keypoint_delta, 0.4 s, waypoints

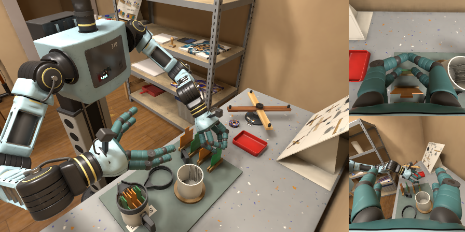R -64 328 363, 70 7 71, 67 28 -69, 112, tips 19 -66 131, 19 66 131, -19 66 131, -19 -66 131. L 154 540 529, 50 70 -51, -71 0 -70, 0, tips 19 6 126, 19 -4 125, -19 -17 130, -19 17 130. Base. Camera 663, -1 60 80, 100 2 0

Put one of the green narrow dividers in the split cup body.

R500500500499500500499500500t500500500i500500500m500500500r500500500 L498481500490499489515498515t500511505i500487506m500501501r500499501 B500500500
